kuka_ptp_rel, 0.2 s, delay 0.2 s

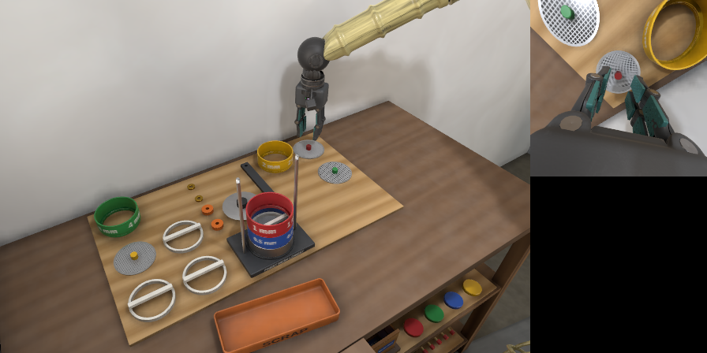R joints 126 48 32 94 114 61 -66, 779 -421 84, 1 0 -100, 100 7 1, 36. Torso joints 597. Base. Camera 424 496 748, 37 -66 -65, -88 -47 -3

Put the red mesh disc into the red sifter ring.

PTP_REL {A1 -0.42, A2 -0.04, A3 -0.03, A4 -0.02, A5 -0.17, A6 -0.39, A7 0.10}
